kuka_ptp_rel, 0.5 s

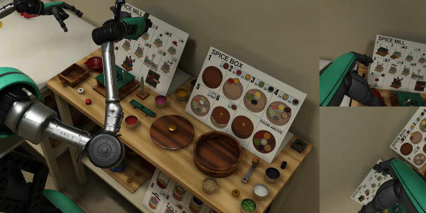R joints 43 66 -15 127 -119 63 -51, 505 -205 512, 55 81 -20, 73 -59 -36, 96, tips 15 -12 123, 21 106 124, 4 106 125, -13 107 122, -28 104 102. L joints 22 51 -17 108 57 -48 60, 557 215 266, 26 -70 -66, -95 -31 -4, 96, tips 15 12 123, 24 -105 124, 6 -106 125, -10 -40 66, -22 -39 60. Torso joints 417. Base. Camera -265 -1013 1231, 52 46 -72, 66 -75 0

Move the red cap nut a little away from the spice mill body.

L: PTP_REL {A1 0.71, A2 2.56, A3 -10.90, A4 -3.94, A5 -0.22, A6 7.16, A7 -2.57}
